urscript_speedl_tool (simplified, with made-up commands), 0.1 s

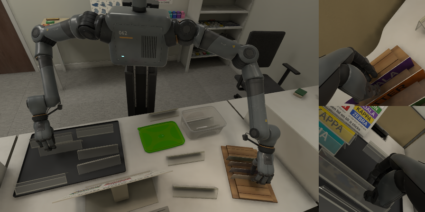R -487 769 502, 5 100 -8, 33 -9 -94, 14, tips 17 32 123, 25 62 124, 6 61 124, -13 41 62. L 499 756 367, 1 100 -2, 8 2 100, 16, tips 17 -30 124, 25 -63 125, 6 -63 124, -14 -63 121. Base. Camera 814, 5 68 73, 100 -7 0

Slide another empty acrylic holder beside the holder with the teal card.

right: speedl(in_tool([0.162, 0.003, 0.001, 0.00, 0.00, 0.00]), a=5)
right: rq_move(255)
right: set_thumb([0.000, 0.000, 0.000])
right: set_index([0.000, 0.000, 0.000])
right: set_middle([0.000, 0.000, 0.000])
right: set_ring([0.000, 0.000, 0.000])
left: speedl(in_tool([-0.002, -0.001, 0.017, 0.00, 0.00, 0.00]), a=5)
left: rq_move(214)
left: set_thumb([0.000, 0.000, 0.000])
left: set_index([0.000, 0.000, 0.000])
left: set_middle([0.000, 0.000, 0.000])
left: set_ring([0.000, 0.000, 0.000])
set_base([0.000, 0.000, 0.00])
